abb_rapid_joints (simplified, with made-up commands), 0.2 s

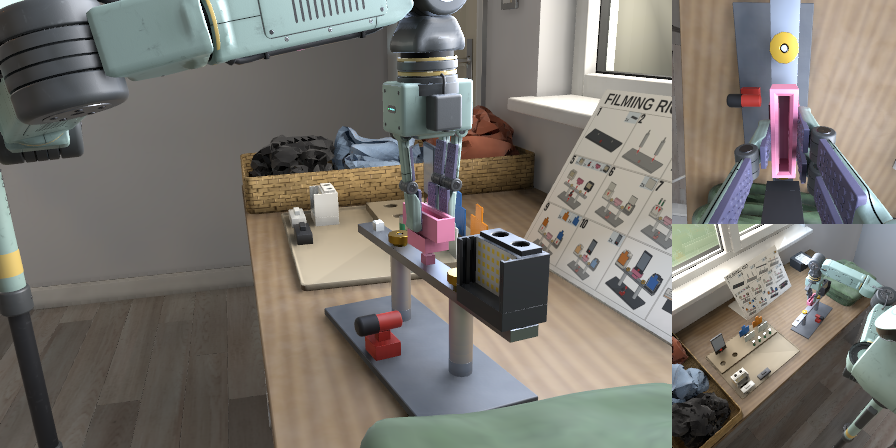R joints 77 102 -82 91 -77 98 -83, 692 -270 175, 0 0 -100, 99 16 0, 21. Torso joints 603. Base. Camera 464 -926 376, 17 94 -29, 98 -19 -5
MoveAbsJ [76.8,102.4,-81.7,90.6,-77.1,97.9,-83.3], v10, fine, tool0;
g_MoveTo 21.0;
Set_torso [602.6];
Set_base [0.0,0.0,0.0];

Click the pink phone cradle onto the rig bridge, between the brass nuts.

MoveAbsJ [76.9,102.3,-81.9,90.7,-77.5,97.6,-83.3], v20, fine, tool0;
g_MoveTo 10.6;
Set_base [0.1,-0.1,0.0];
